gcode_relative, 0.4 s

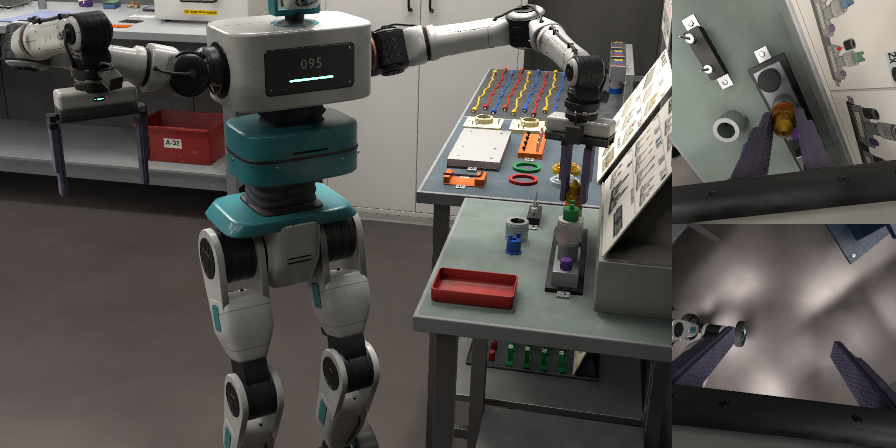R 342 -487 245, 0 0 -100, 0 -100 0, 128. L 483 434 110, 0 0 -100, 86 52 0, 29. Base. Camera 1883 -815 771, -83 42 -37, 45 89 -1

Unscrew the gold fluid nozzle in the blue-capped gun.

T2 G91 G1 X0.0 Y-0.5 Z0.1 A-0.1 B-0.1 C11.8 S38.7
